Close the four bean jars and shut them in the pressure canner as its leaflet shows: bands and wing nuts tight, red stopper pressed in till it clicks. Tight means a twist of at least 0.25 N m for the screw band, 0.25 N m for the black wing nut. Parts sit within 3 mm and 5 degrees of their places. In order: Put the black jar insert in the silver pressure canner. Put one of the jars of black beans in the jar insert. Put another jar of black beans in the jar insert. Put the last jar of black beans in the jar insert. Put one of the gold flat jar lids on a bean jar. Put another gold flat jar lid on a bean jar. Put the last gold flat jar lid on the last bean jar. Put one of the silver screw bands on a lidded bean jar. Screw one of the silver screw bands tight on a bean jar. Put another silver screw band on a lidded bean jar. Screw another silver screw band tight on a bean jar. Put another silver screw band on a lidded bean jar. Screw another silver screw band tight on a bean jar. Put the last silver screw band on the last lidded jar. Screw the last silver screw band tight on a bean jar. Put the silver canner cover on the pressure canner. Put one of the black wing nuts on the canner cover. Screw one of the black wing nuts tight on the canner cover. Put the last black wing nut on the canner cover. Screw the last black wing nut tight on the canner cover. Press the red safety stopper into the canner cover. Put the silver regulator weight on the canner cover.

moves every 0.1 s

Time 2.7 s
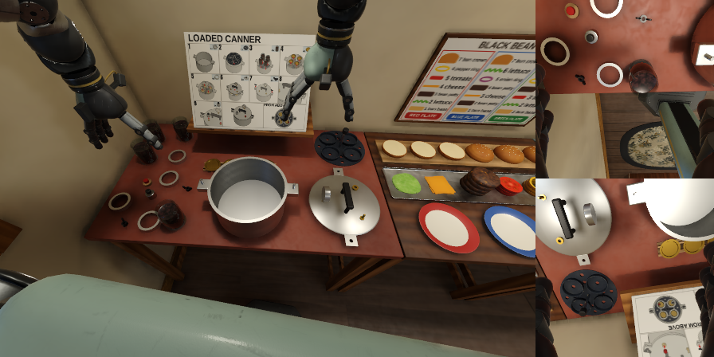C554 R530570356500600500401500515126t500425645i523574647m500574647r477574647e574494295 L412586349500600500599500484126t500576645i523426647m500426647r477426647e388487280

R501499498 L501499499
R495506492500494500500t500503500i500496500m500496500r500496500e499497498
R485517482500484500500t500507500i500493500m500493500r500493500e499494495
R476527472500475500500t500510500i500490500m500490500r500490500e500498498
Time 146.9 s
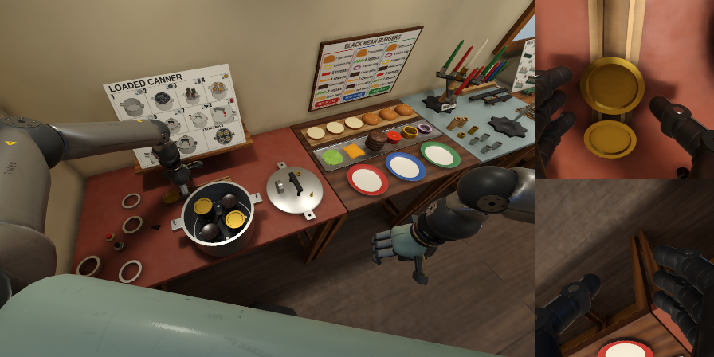C554 R585641294500600501402499521046t500470645i523532647m500532647r477533647e640537256 L415675373500600502538502408073t500531645i523448646m500441646r477448647e393559315

hold
hold
hold
L500499499
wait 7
L500507499t500499500
L500515498
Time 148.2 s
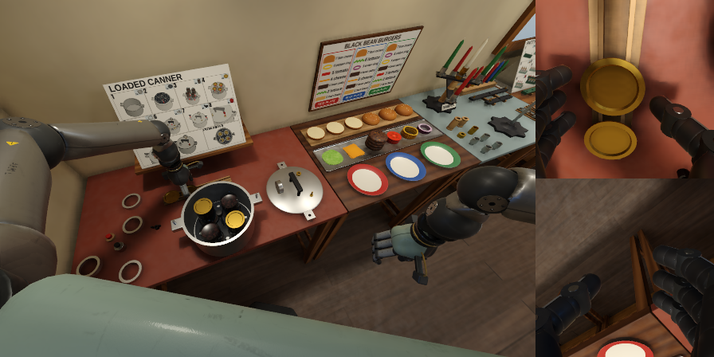C554 R585641294500600501402499521046t500470645i523532647m500532647r477533647e640537256 L415677373500600502538502408073t500531645i523448646m500441646r477448647e393560316

L500517498
L500514499
L501508499500500500500
L500502498
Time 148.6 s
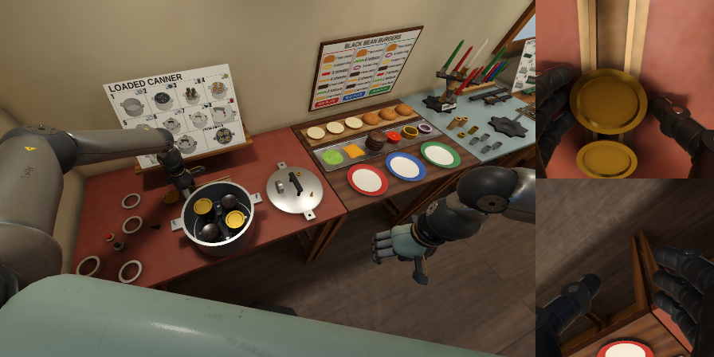C554 R585641294500600501402500521046t500470645i523532647m500532647r477533647e640537256 L416683372500600501538501408072t500531645i523448646m500441646r477448647e396564316

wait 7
L499499499t500498500i500502500m500502500r500502500
hold
Lt500498500
L500499499t500498500i500502500m500502500r500502500
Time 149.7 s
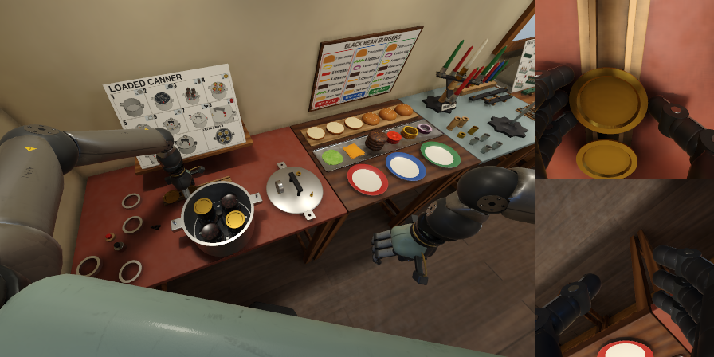C554 R585641294500600501402499521046t500470645i523532647m500532647r477533647e640537256 L415683372500600501538501408069t500529645i523449646m500442646r477449647e396564316

Lt500498500i500502500m500502500r500502500
Lt500498500i500502500m500502500r500502500
Lt500498500i500502500m500502500r500502500
Lt500498500i500502500r500502500
Lr500502500
Li500502500r500502500
Lr500502500
hold
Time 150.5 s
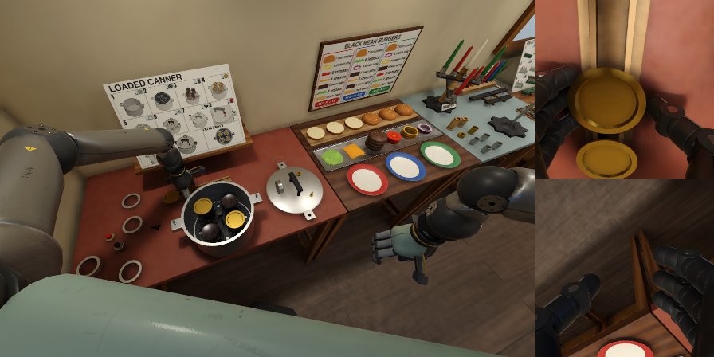C554 R585641294500600501402499521046t500470645i523532647m500532647r477533647e640537256 L415683372500600501538501408064t500527645i523453646m500445646r477453646e396564316

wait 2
L500500499
hold
L500499499
L500496499
L500492499
L497487496
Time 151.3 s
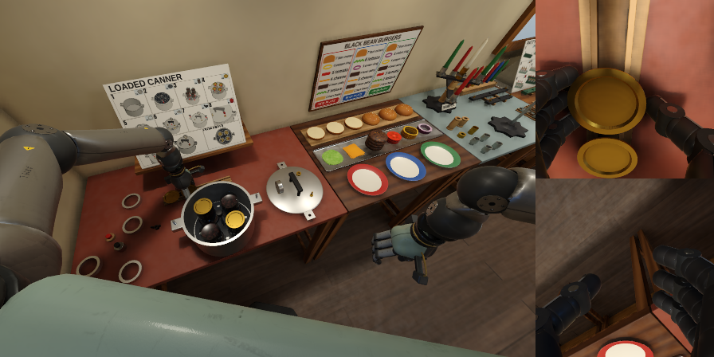C554 R585641294500600501402499521046t500470645i523532647m500532647r477533647e640537256 L415682372500600501538501408064t500527645i523453646m500445646r477454646e395563316

L493483492500501500500
L490480487500503500500
L489478483500507500500
L493476480500515500500e481481487
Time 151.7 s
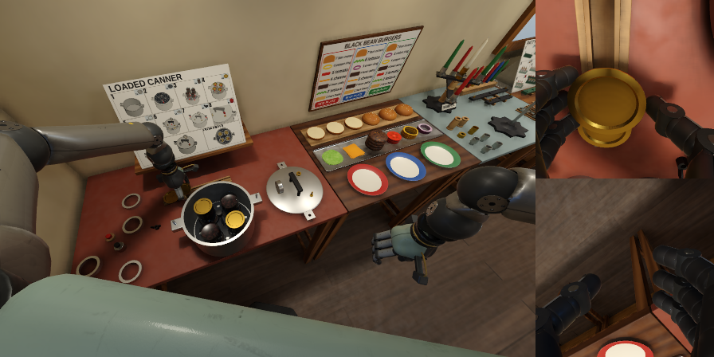C554 R585641294500600501402499521046t500470645i523532647m500532647r477533647e640537256 L411674368499600502533502406064t500527645i523453646m500445646r477454646e387557311

L500472478499522500500e484479489
L508470477499528500500e486481489
L513468477500533500500e487482489
L515466476500536500500e488480489
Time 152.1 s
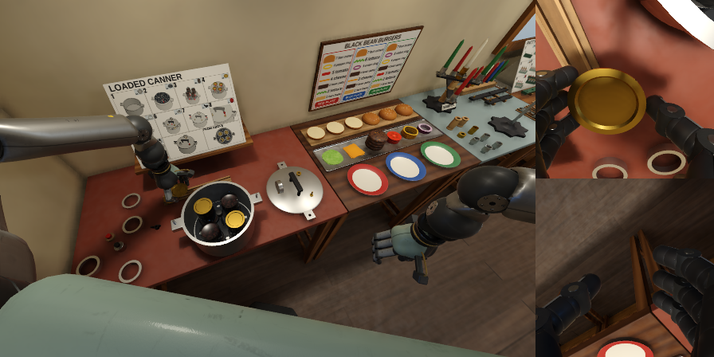C554 R585641294500600501402500521046t500470645i523532647m500532647r477533647e640537256 L413662359500600502499502400064t500527645i523453646m500445646r477454646e379548305

L514466476499537500500
L515465475499537500500
L515465475499537500500
L515465476499537500500
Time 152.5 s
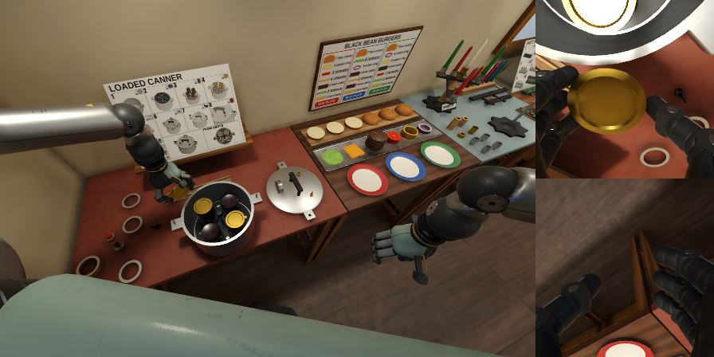C554 R585641294500600501402500521046t500470645i523532647m500532647r477533647e640537257 L421645348501600502439502421064t500527645i523453646m500445646r477454646e374541299

L515465476499538500500
L516468476499538500500e496486494
L517471476499537500500e499486497
L519476476500537500500e502489500
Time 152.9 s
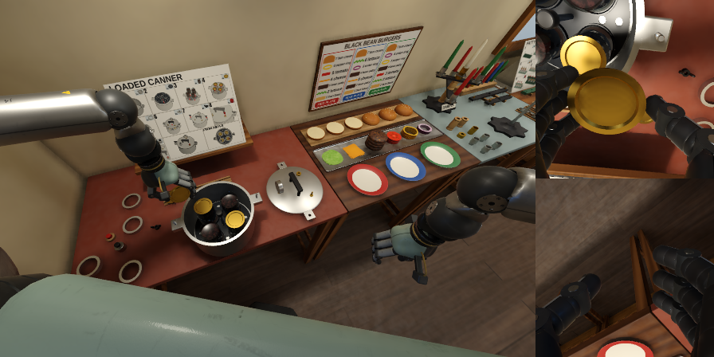C554 R585641294500600501402500521046t500470645i523532647m500532647r477533647e640538257 L427633339501600501408502460064t500527645i523453646m500445646r477454646e372536295

L521483477499538500500e505491505
L525496479499537500500e511493513
L528511481499535500500
L529529487500527500500
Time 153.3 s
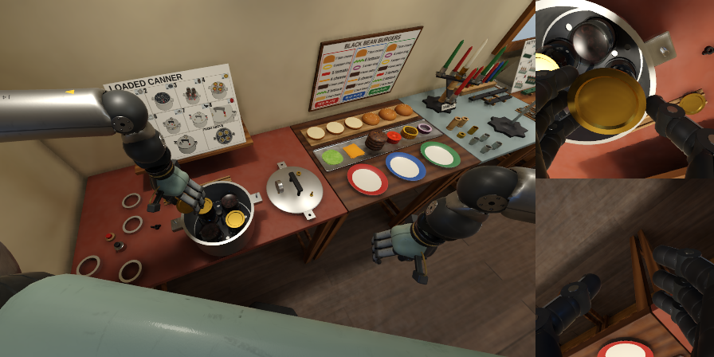C554 R585641294500600501402500521046t500470645i523532647m500532647r477533647e640537257 L438629329501600500403501523064t500527645i523453646m500445646r477454646e376533300

L527542493500518499500
L520541497500510499500
L512531500
L505517500
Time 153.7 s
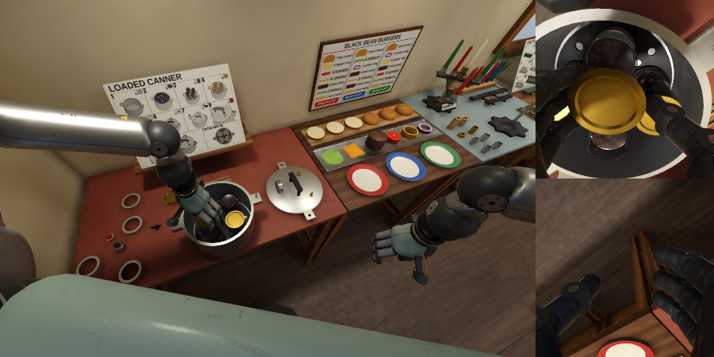C554 R585641294500600501402499521046t500470645i523532647m500532647r477533647e640537256 L447645327501600499408501540064t500527645i523453646m500445646r477454646e384540309

L501505499500500500500
hold
hold
hold
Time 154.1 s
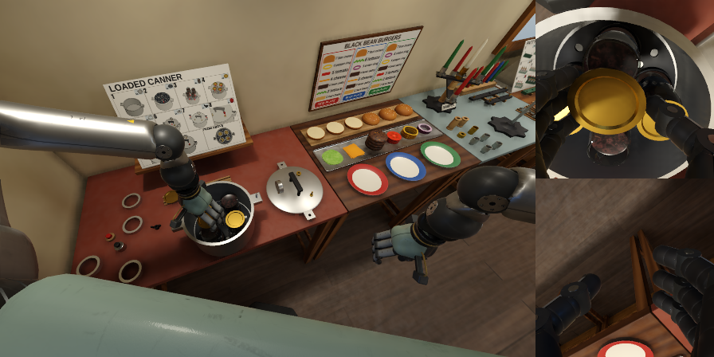C554 R585641294500600501402499521046t500470645i523532647m500532647r477533647e640537257 L448648327501600499408501540064t500527645i523453646m500445646r477454646e385541311

L498509494e499503500
L496519488e499508500
L496524489
L498522495
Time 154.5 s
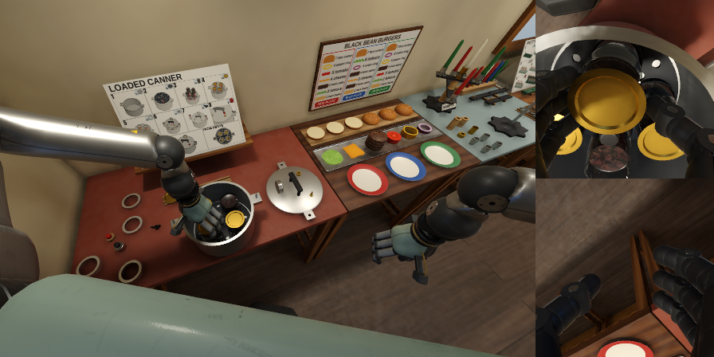C554 R585641294500600501402499521046t500470645i523532647m500532647r477533647e640537257 L447655324501600499408501540064t500527645i523453646m500445646r477454646e385544311

L499514498
hold
Li500501501
Li500502501r500501501
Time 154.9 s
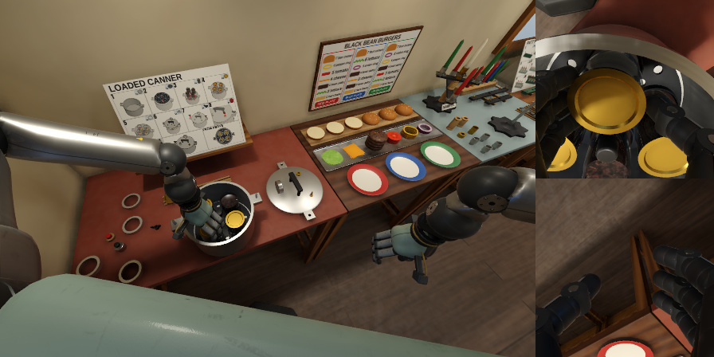C554 R585641294500600501402499521046t500470645i523532647m500532647r477533647e640537257 L447658324501600499408501540064t500527645i523453646m500445646r477454646e385546311

L500499499t500505500i500496501m500496501r500495501
Li500494500r500494500
Lt500504500i500493499
Li500496499m500499500
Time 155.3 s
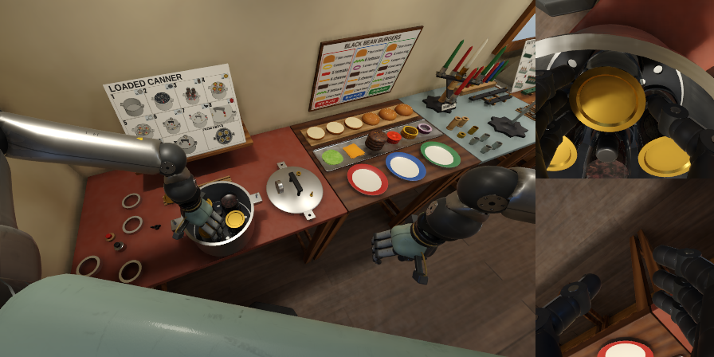C554 R585641294500600501402499521046t500470645i523532647m500532647r477533647e640537257 L447658324501600499408501540072t500530645i523449647m500441647r477449647e385546311

Li500499500
hold
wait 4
L498480500
L494461501500499500500
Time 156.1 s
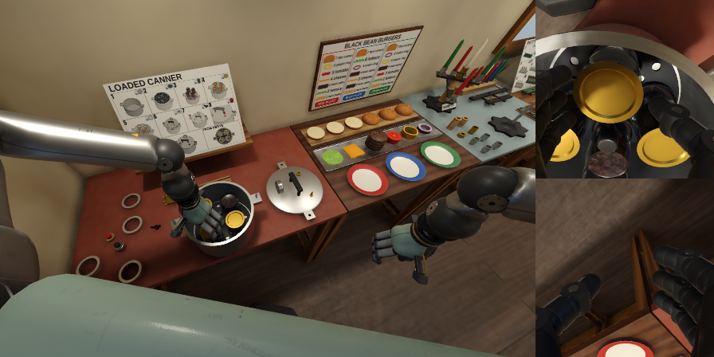C554 R585641294500600501402499521046t500470645i523532647m500532647r477533647e640537256 L446652324501600499408501540072t500531645i523448647m500441647r477448647e384545310

L480454505501494500500
L465459508500488500500
L454475510500476500500
L449494510500465500500
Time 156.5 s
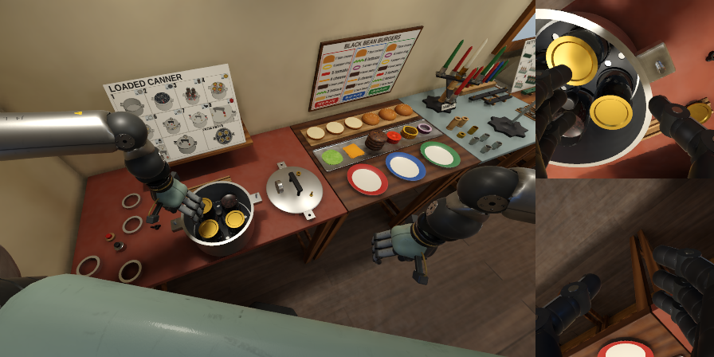C554 R585641294500600501402499521046t500470645i523532647m500532647r477533647e640537257 L430639328502600500401502513072t500531645i523448647m500441647r477448647e372539296

L451508510499461500500
L457514510499460501500
L463518512500459501500
L467519515501459501500
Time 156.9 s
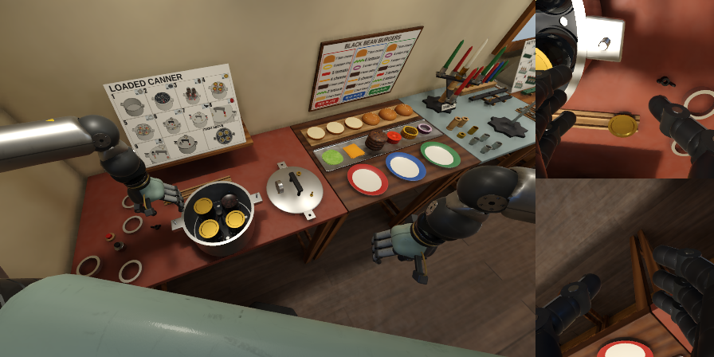C554 R585641294500600501402500521046t500470645i523532647m500532647r477533647e641537257 L414644333502600500408502460072t500531645i523448647m500441647r477448647e365544285

L471521518501460501500e501504502
L475523521500460501500e506502511
L480524524500460500500e509503517
L484525527501459500500
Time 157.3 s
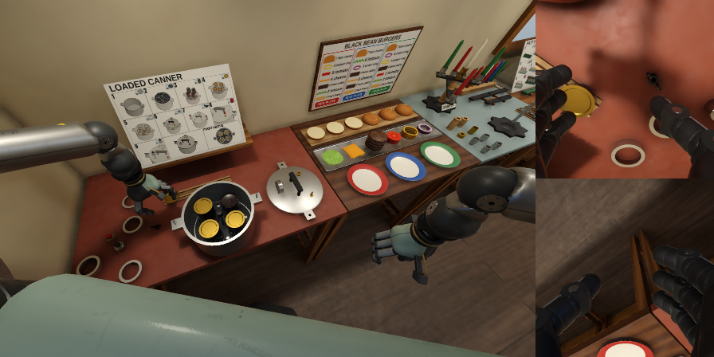C554 R585641294500600501402500521046t500470645i523532647m500532647r477533647e640537257 L402656344501600501455501411072t500531645i523448647m500441647r477448647e367546288

L488526529501460501500
L491528531501460501500
L495527531501463500500
L497525529501467500500
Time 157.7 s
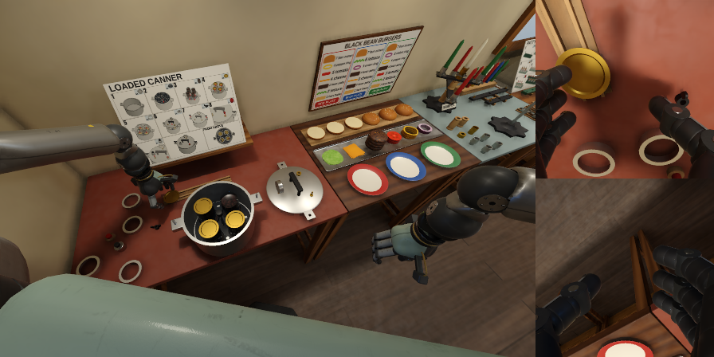C554 R585641294500600501402500521046t500470645i523532647m500532647r477533647e640537257 L398669358500600501512501401072t500531645i523448647m500441647r477448647e375551299

L500521526501472501500e524515525
L502517521501478501500e522512521
L501509512501488500500
hold
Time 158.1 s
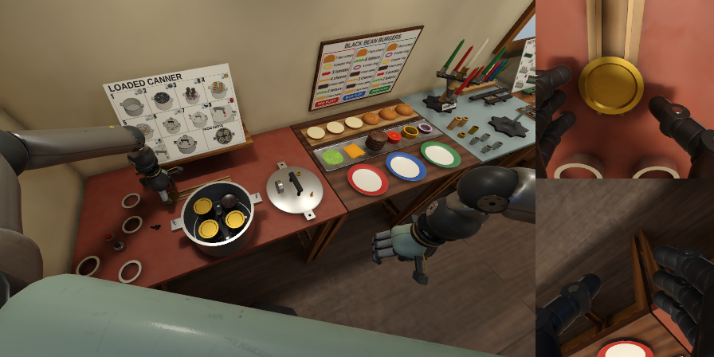C554 R585641294500600501402500521046t500470645i523532647m500532647r477533647e640537256 L398675365499600501539501408072t500531645i523448647m500441647r477448647e383557307

hold
hold
hold
hold
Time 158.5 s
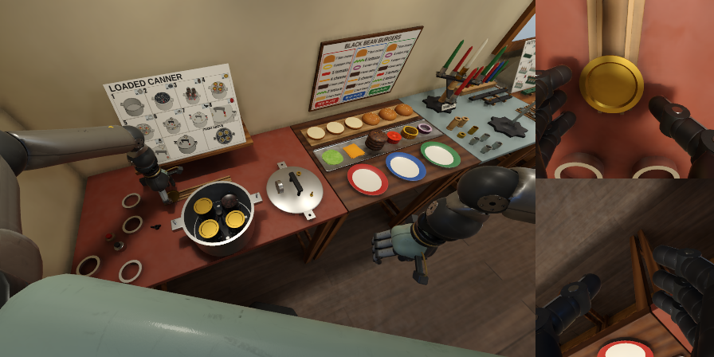C554 R585641294500600501402500521046t500470645i523532647m500532647r477533647e640537257 L398675365499600501538501408072t500531645i523448647m500441647r477448647e383557307

hold
hold
hold
hold
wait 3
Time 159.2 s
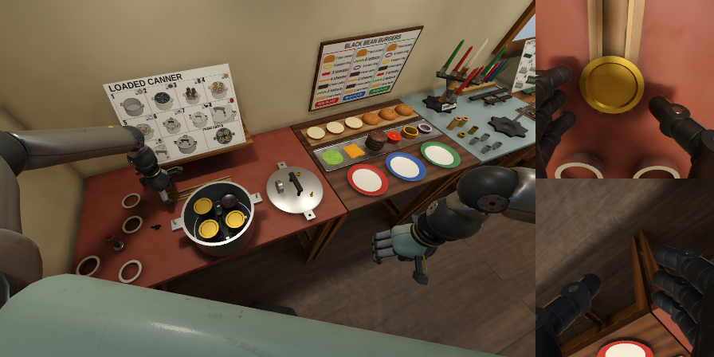C554 R585641294500600501402500521046t500470645i523532647m500532647r477533647e640537256 L398675365499600501538501408072t500531645i523448647m500441647r477448647e383557307

L501507499
L501515499
L500517498
L500514499
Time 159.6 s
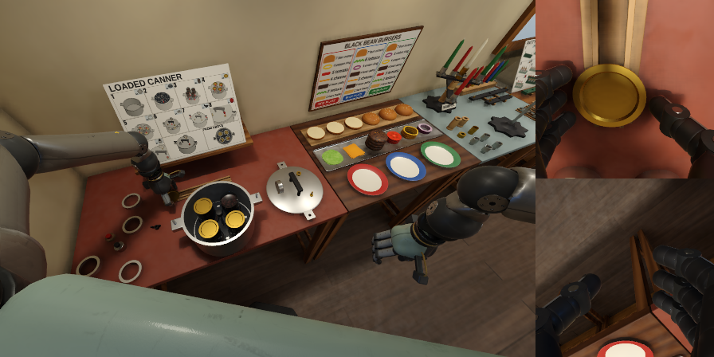C554 R585641294500600501402500521046t500470645i523532647m500532647r477533647e640537256 L398681365499600501538501408072t500531645i523448647m500441647r477448647e385560308

L500508499
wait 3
Lt500498500i500502500m500502500r500502500
hold
Li500502500r500502500
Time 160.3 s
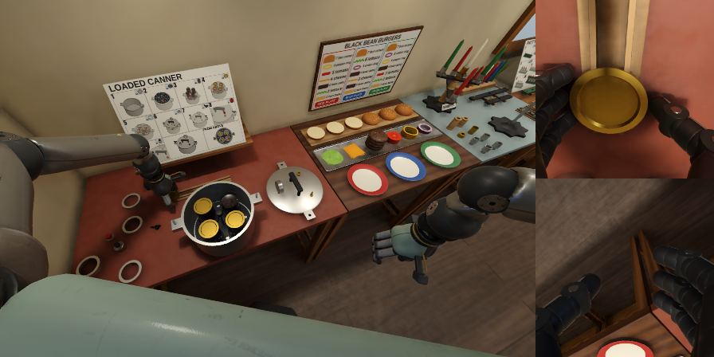C554 R585641294500600501402500521046t500470645i523532647m500532647r477533647e640537256 L398683365499600501538501408069t500529645i523449647m500442647r477449647e385561309

Lt500498500i500502500r500502500
Lt500498500i500502500m500501500r500502500
Lt500498500i500502500r500502500
Lt500498500i500502500m500501500r500502500
Lt500498500i500502500m500501500r500502500
Li500502500r500502500
Li500502500m500501500r500502500
Lm500501500r500502500
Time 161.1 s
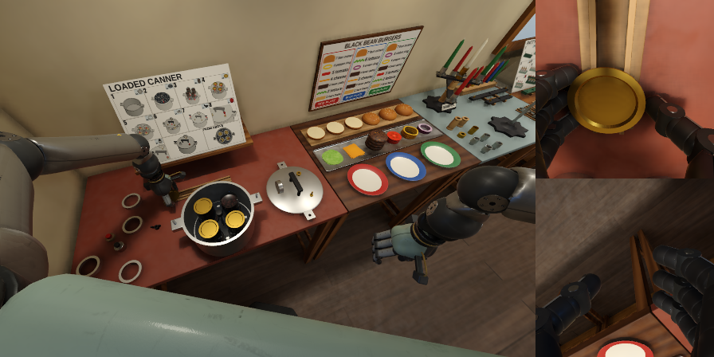C554 R585641294500600501402500521046t500470645i523532647m500532647r477533647e640537256 L398683365499600501538501408066t500527645i523452647m500444647r477452647e385561309

hold
Li500501500m500501500
Lm500501500
L500500499i500501500
Lm500501500
Li500501500m500501500
L501496499
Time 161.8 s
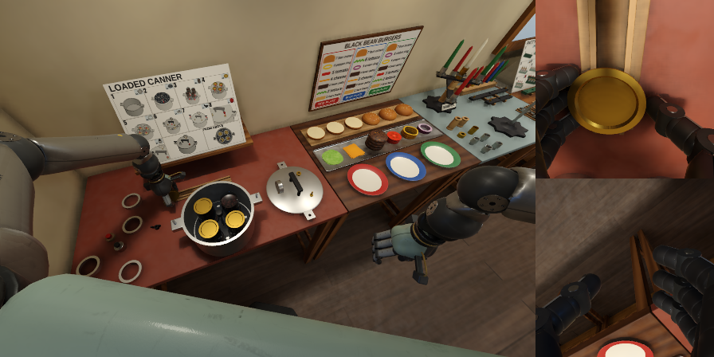C554 R585641294500600501402500521046t500470645i523532647m500532647r477533647e640537256 L398683365499600501538501408064t500527645i523453647m500445647r477453647e385561309

L501491499m500501500
L501484497500501500500
L503479494500504500500
L510474491500512500500
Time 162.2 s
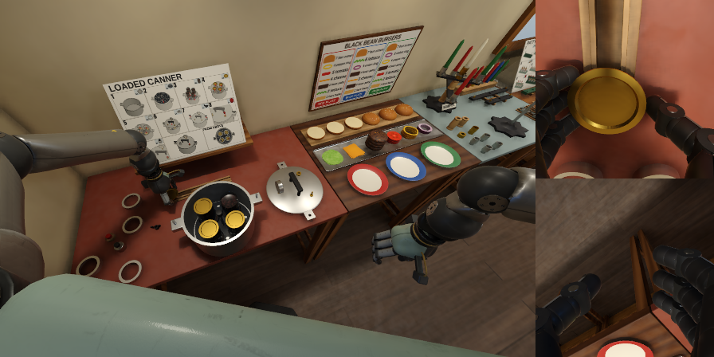C554 R585641294500600501402500521046t500470645i523532647m500532647r477533647e640537256 L399677364499600501536501407064t500527645i523453647m500445647r477454647e383558307

L516472488500520500500
L520471487500526500500e494482497
L523470486500530500500e496480499
L526468486500533500500
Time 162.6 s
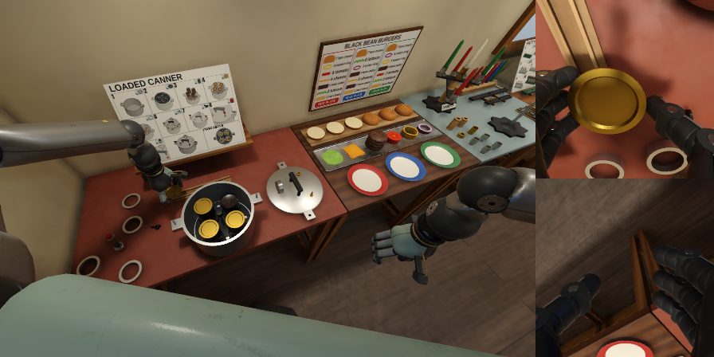C554 R585641294500600501402500521046t500470645i523532647m500532647r477533647e640537257 L407665359500600502499502400064t500527645i523453647m500445647r477454647e378550304

L530465485499537500500
L532463486499539500500
L533462489500539500500
L535463492499539500500e509480509
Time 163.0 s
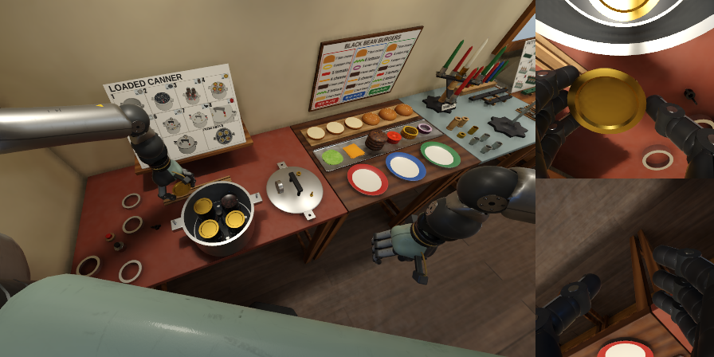C554 R585641294500600501402500521046t500470645i523532647m500532647r477533647e640537257 L421649354501600502444502418064t500527645i523453647m500445647r477454647e377542303

L536463494499539500500e513478512
L538462497499540500500e516479514
L539463500499540500500e521479517
L541465504499540500500e527478520
